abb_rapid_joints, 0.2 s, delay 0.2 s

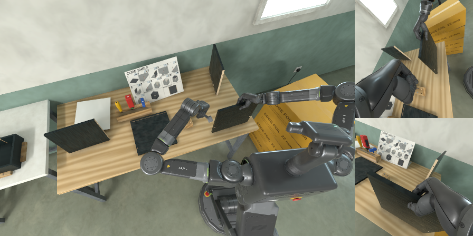R joints 112 29 -124 108 61 -26 89, 477 3 1033, -9 38 -92, 94 34 5, 8, tips 15 31 124, 21 55 125, 4 54 125, -12 52 121, -27 50 109. L joints 89 80 -72 123 100 -67 -1, 375 270 1122, 0 0 -100, -71 71 0, 0, tips 21 -44 80, 17 -48 125, 6 -44 74, -10 -40 67, -22 -39 59. Torso joints 358. Base. Camera -165 449 2033, 51 -3 -86, -9 -100 -2
T_ROB_R: MoveAbsJ [112.1,29.2,-124.4,108.1,61.2,-26.2,89.1], vmax, fine, tool0;
T_ROB_R: g_MoveTo 8.4;
T_ROB_R: Set_thumb [14.9,31.2,124.3];
T_ROB_R: Set_index [20.9,55.3,125.3];
T_ROB_R: Set_middle [4.3,53.9,125.2];
T_ROB_R: Set_ring [-11.7,51.9,121.2];
T_ROB_R: Set_little [-26.9,50.4,108.7];
T_ROB_L: MoveAbsJ [88.9,80.4,-72.2,123.3,99.6,-66.6,-1.0], vmax, fine, tool0;
T_ROB_L: g_MoveTo 0.0;
T_ROB_L: Set_thumb [20.7,-43.7,80.3];
T_ROB_L: Set_index [17.3,-47.7,124.5];
T_ROB_L: Set_middle [6.1,-43.7,74.3];
T_ROB_L: Set_ring [-9.5,-39.8,66.5];
T_ROB_L: Set_little [-22.1,-39.0,59.4];
Set_torso [357.9];
Set_base [0.0,0.0,0.0];

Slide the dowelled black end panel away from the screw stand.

T_ROB_R: MoveAbsJ [110.8,29.5,-124.3,107.7,60.2,-25.9,89.3], vmax, fine, tool0;
T_ROB_R: g_MoveTo 0.0;
T_ROB_R: Set_thumb [17.2,77.2,99.3];
T_ROB_R: Set_index [19.4,29.9,111.9];
T_ROB_R: Set_middle [4.9,42.0,118.5];
T_ROB_R: Set_ring [-10.8,44.3,117.6];
T_ROB_R: Set_little [-26.1,49.2,108.2];
T_ROB_L: Set_thumb [20.6,-43.8,80.2];
T_ROB_L: Set_index [17.6,-47.6,124.4];
T_ROB_L: Set_middle [6.0,-43.7,74.2];
T_ROB_L: Set_ring [-9.5,-39.8,66.4];
T_ROB_L: Set_little [-22.1,-39.0,59.3];
Set_base [0.1,0.0,0.0];
